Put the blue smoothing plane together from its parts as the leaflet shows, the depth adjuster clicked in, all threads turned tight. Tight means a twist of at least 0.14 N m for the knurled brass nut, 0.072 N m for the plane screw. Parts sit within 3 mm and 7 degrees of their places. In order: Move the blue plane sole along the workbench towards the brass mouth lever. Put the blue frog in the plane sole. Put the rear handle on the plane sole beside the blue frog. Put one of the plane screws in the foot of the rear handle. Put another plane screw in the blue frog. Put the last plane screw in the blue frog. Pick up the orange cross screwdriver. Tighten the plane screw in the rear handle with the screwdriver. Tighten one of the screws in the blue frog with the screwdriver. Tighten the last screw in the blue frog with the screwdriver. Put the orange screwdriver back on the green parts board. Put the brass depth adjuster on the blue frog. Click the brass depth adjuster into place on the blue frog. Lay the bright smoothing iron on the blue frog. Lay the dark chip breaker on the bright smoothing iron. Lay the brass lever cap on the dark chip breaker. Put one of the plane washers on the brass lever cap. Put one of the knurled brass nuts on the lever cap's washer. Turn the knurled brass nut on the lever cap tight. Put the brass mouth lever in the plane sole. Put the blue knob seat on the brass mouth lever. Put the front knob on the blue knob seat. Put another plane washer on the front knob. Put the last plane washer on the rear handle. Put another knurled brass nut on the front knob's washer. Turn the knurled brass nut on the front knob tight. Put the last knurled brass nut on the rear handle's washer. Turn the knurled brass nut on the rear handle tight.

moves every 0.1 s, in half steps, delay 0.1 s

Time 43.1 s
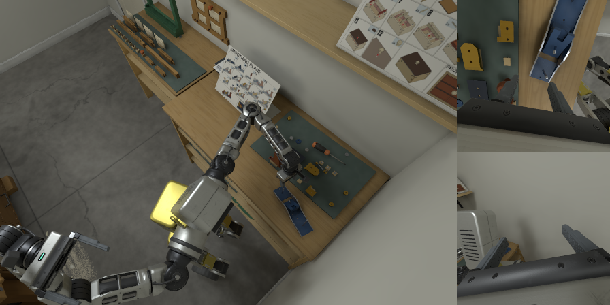C562 R412658256592524469470493405110e372710243 L551800371508599492418501443060e499742434

L478468611491486495500
L478468605493486496500
L481476586494488498500
L487488560494492498500e443496498
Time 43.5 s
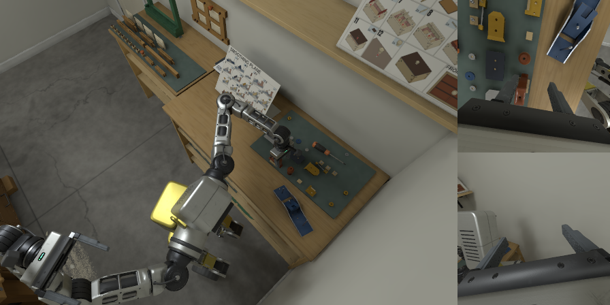C562 R412658256592524469470493405110e372710243 L546793394513598486425500434060e474735437

L494502537
L498514517
L499516504
L500510500
